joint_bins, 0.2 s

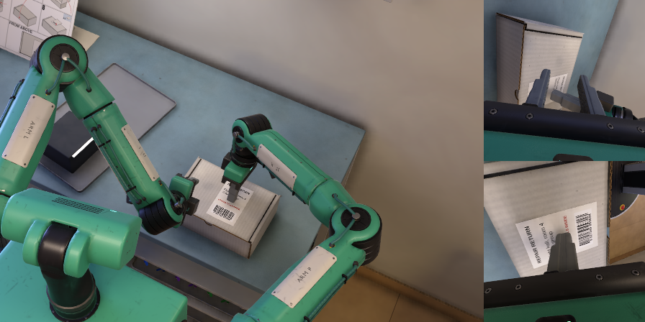R joints 91 19 -103 81 -72 86 150, 581 -47 926, -31 1 -95, -95 0 31, 0. L joints 110 11 -123 128 45 -85 42, 513 36 981, 76 7 -65, 65 5 76, 40. Torso joints 645. Base. Camera -258 -373 2356, 54 20 -82, 45 -89 8

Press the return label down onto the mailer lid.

126 128 127 129 127 126 128 1 133 143 125 137 127 127 127 92 128 128 128 128
